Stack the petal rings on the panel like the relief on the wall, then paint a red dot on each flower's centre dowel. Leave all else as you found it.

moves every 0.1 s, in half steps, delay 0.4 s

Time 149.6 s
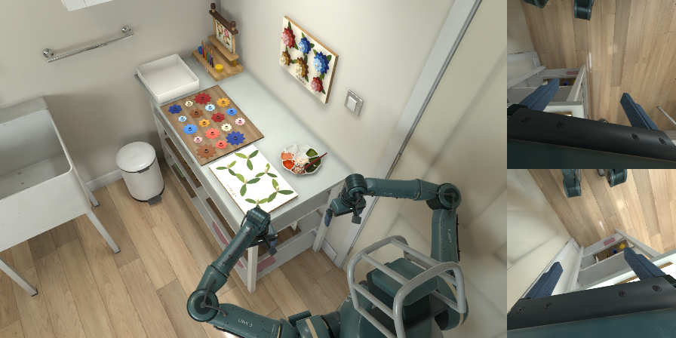C552 R589790419500600501404501471110e663745414 L510800393500600501405500470110e471758331

hold
R500494500 L500494500
R500480500e500482500 L500480500e500482500
R500464500e500464500 L500464500e500464500
R500456500e500456500 L500456500e500456500
R500456500e500456500 L500456500e500458500
R500462500e500460500 L500462500e500460500
R500476500e500472502 L500476500e500470500
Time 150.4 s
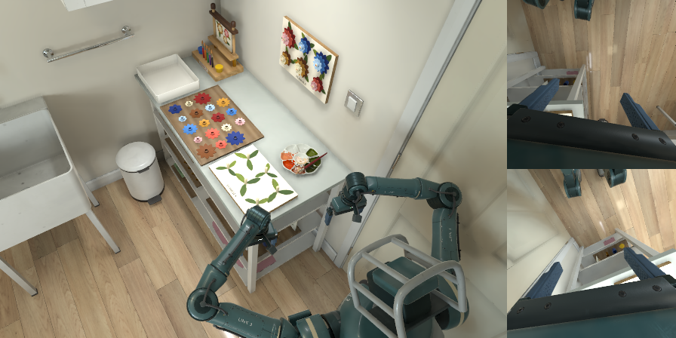C552 R589787419500600500404500471110e663744414 L510797393500600501405500470110e471757331

hold
hold
hold
hold
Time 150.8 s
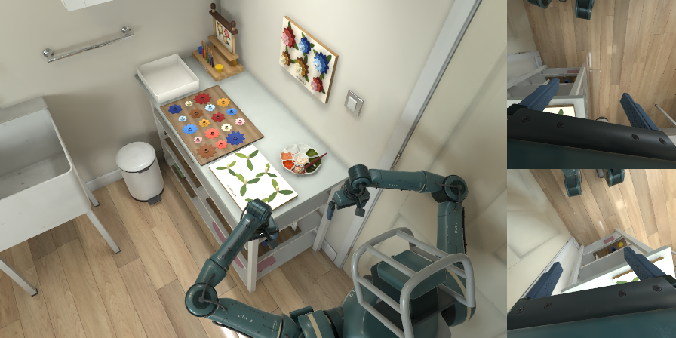C552 R589778419500600501404501471110e663734414 L510788393500600501405500470110e471747331

hold
hold
B500502499
B501504498
B502506496
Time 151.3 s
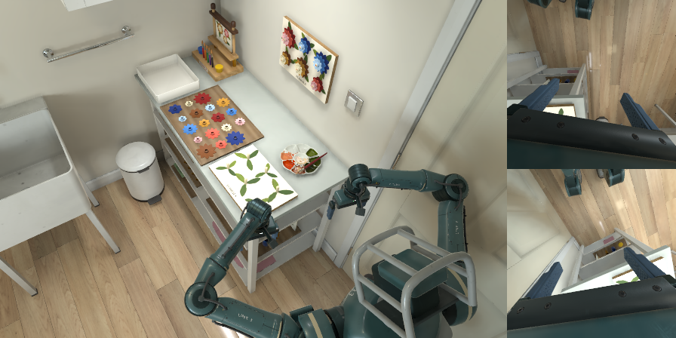C552 R589777419500600501404501471110e663733414 L510788393500600501405500470110e471746331

B502508495
B502510493
B503512492
B504514491
B504516490
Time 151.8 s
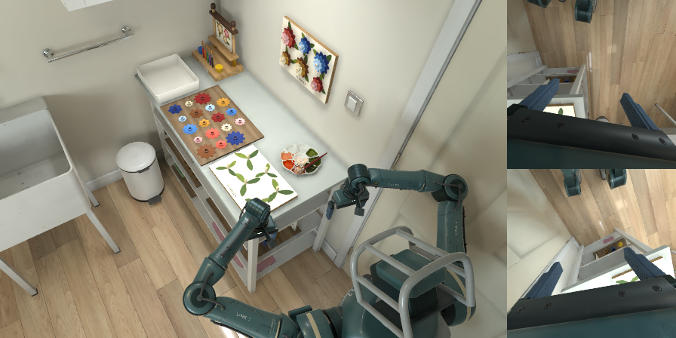C552 R588777419500600501404501472110e662733413 L509788394500600501404500471110e468746332

B505518489
B505520488
B505522487
B506524485
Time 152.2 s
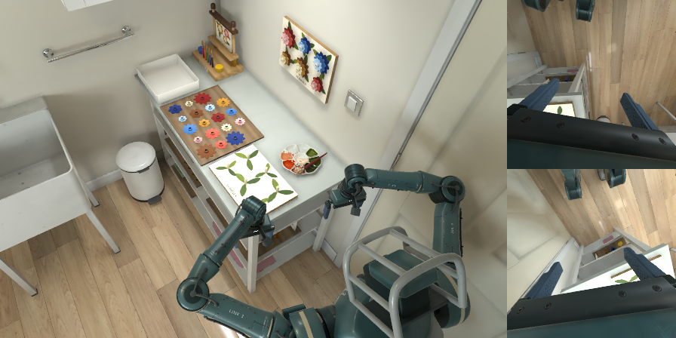C552 R585777419500600501403501474110e658733411 L505788396500600501404500473110e463746336

B507525484
B507527483
B507528482
B508530481
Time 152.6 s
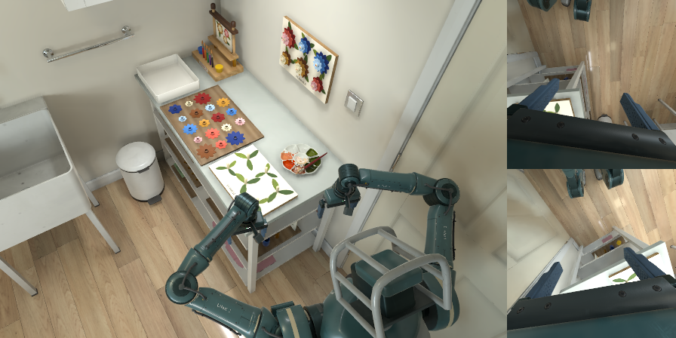C552 R581777419500600500403500477110e654733409 L499788399500600501403500476110e456746339

B508531481
B508532480
B509533479
B509534478
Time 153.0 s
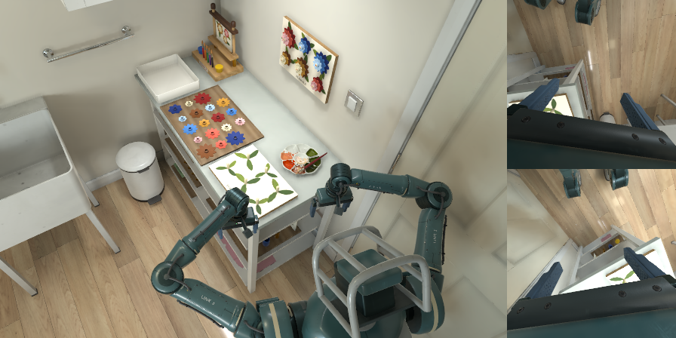C552 R573777419500600501401501483110e644733405 L491788404500600501402500482110e442746348

B509536478
B510536477
B510537476
B510538476
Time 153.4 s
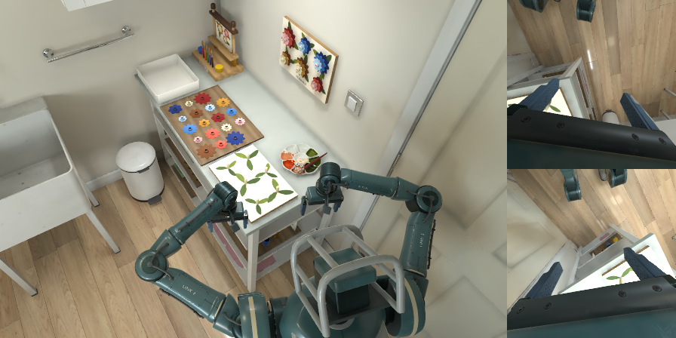C552 R565777420500600501401500489110e635733401 L482788411500600501401500489110e430746358

B510539476
B510539476
B511539475
B511539475
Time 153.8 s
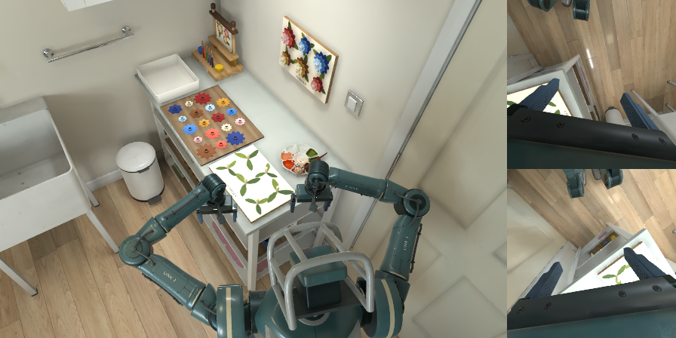C552 R557777422500600500400501496110e627733399 L473788418500600501400500495110e420746367

B511539475
B510539476
B510540476
B510539475
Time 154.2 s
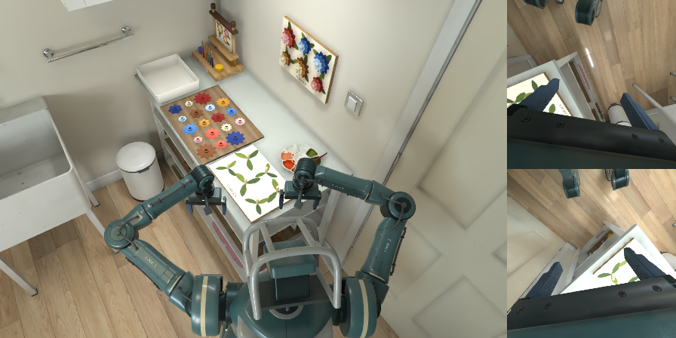C552 R546777425501600500400501504110e612733396 L462788428500600501400500503110e403746384

B511539475
B510538476
B510538476
B510537477
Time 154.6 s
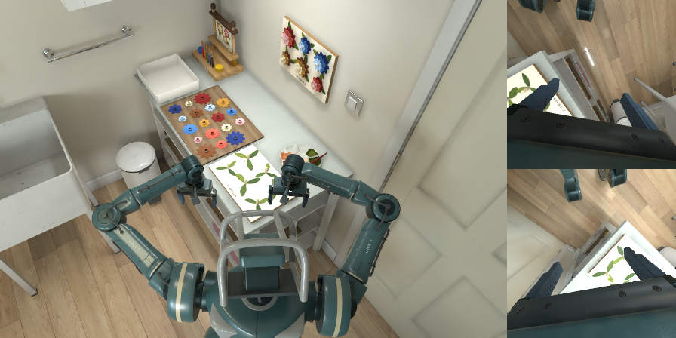C552 R537777428501600500401501511110e603733395 L454788436500600501401500510110e394746394

B510536477
B509536478
B509535478
B509534479
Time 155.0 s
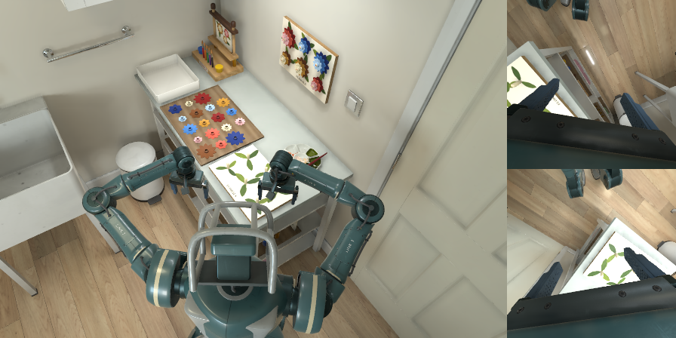C552 R527777433501600500402501519110e589733394 L445788448501600500402500519110e380746413

B509532480
B508531480
B508529481
B507528482
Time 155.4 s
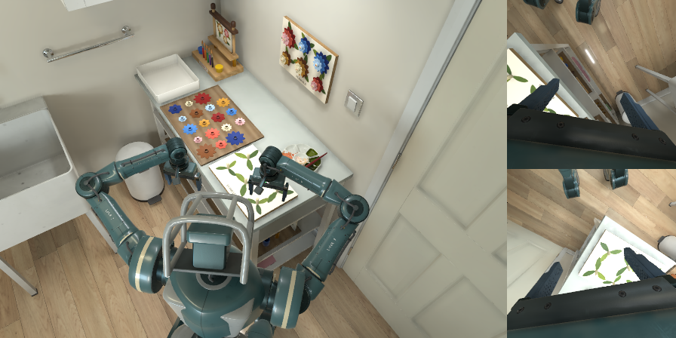C552 R519777437501600500403501526110e578733394 L438788458501600500403500525110e371746428

B507527483
B506526484
B506524485
B506522487
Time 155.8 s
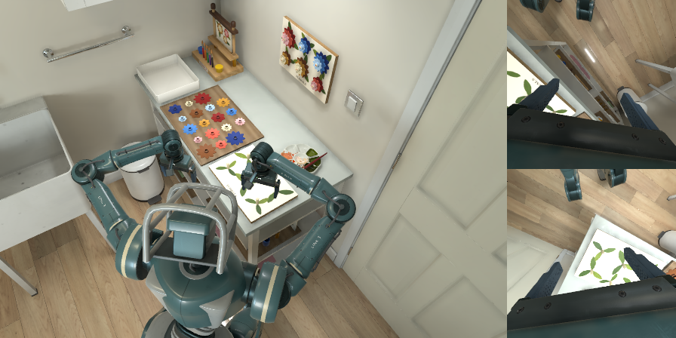C552 R513777441501600500405501531110e571733394 L434788466501600500405500530110e366746437

B505520488
B505518488
B504516489
B504514491
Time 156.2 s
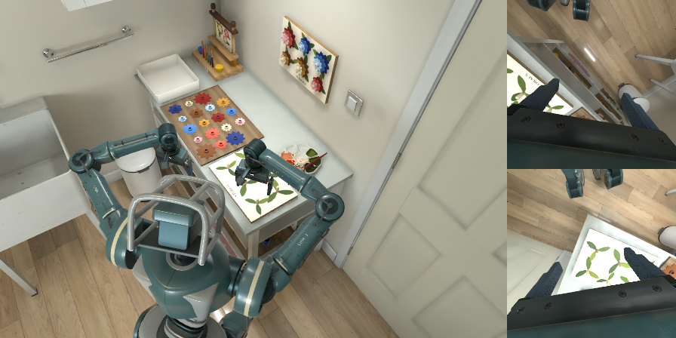C552 R507777445501600500407501536110e562733396 L429788474501600500407500536110e359746451

B503513493
B502511494
B502508494
B502506496
